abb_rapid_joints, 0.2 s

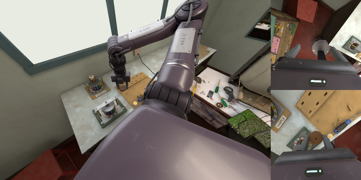R joints -2 114 -8 125 -68 14 9, 348 -397 145, 0 0 -100, -89 -45 0, 48. L joints 147 25 -133 94 -75 48 146, 494 179 336, 0 0 -100, 0 -100 0, 110. Torso joints 725. Base. Head -63 50. Camera 89 -71 611, 28 -57 -77, -89 -45 0
T_ROB_R: MoveAbsJ [-1.7,114.1,-7.8,124.8,-68.3,14.1,9.3], vmax, fine, tool0;
T_ROB_R: g_MoveTo 48.0;
T_ROB_L: MoveAbsJ [146.6,25.3,-132.8,94.5,-75.2,48.0,146.0], vmax, fine, tool0;
T_ROB_L: g_MoveTo 110.0;
Set_torso [725.0];
Set_base [0.0,0.0,0.0];
Set_head [-63.4,50.4];

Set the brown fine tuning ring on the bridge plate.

T_ROB_R: MoveAbsJ [-15.9,119.9,11.2,127.9,-66.3,18.2,21.9], vmax, fine, tool0;
T_ROB_R: g_MoveTo 42.0;
T_ROB_L: MoveAbsJ [146.6,25.4,-132.8,94.6,-75.2,47.9,146.0], vmax, fine, tool0;
Set_head [-63.3,50.4];
